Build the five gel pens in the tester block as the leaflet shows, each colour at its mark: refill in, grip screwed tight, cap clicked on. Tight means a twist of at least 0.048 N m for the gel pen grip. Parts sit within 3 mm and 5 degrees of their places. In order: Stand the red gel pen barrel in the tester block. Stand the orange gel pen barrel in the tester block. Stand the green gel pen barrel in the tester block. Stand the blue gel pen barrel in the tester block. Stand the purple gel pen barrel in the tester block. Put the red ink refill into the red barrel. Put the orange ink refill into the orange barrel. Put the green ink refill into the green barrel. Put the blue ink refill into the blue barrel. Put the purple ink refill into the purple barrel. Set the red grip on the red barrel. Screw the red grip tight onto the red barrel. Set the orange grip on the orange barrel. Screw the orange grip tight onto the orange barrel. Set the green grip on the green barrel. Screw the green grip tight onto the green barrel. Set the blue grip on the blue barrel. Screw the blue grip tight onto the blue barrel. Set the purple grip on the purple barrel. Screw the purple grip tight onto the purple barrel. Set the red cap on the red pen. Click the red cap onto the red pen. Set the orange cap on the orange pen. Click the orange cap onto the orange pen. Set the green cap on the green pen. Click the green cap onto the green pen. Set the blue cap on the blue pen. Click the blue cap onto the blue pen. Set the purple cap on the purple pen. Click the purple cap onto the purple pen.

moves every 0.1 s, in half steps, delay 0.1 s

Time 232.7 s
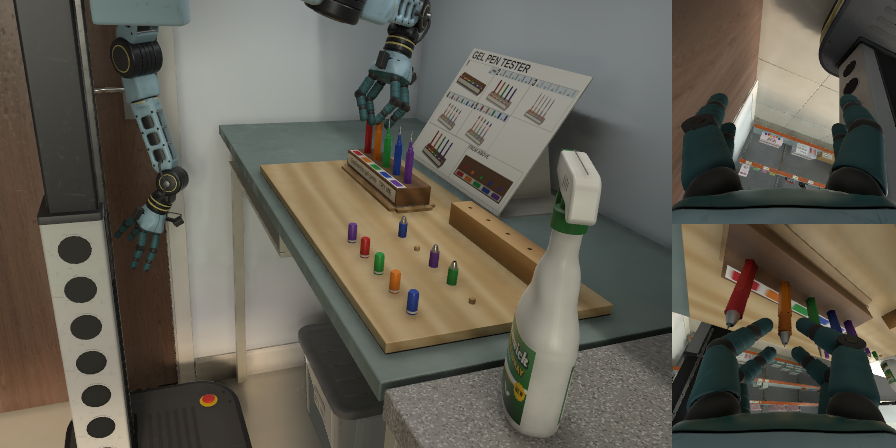C523 R526566539481591463589500455021t519481631i519519631m481517631r481483631e503503491 L378670586449586492555525420112t519566631i519434631m481434631r481566631e387549598

R509498498499356499500e514478477
R509500498499356501500e516476461
R506500500499356501500e518474449
R504500502499356501500
R503498503499356501500
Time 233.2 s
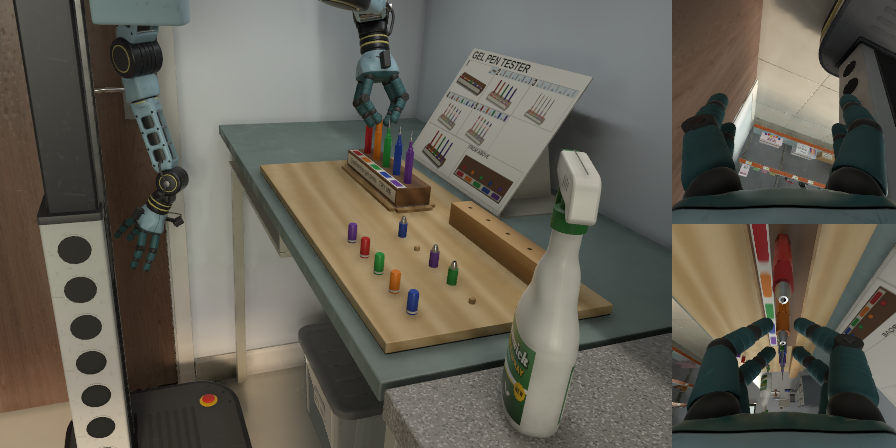C523 R529566539519591462590499543020t519482631i519518631m481518631r481482631e506499486 L378670586449586492555525420112t519566631i519434631m481434631r481566631e387549598

R501498504500356500500e515466424
R500498506500356500500
R498500507500356500500
R498498507500356500500
R498498507500356500500e495472411
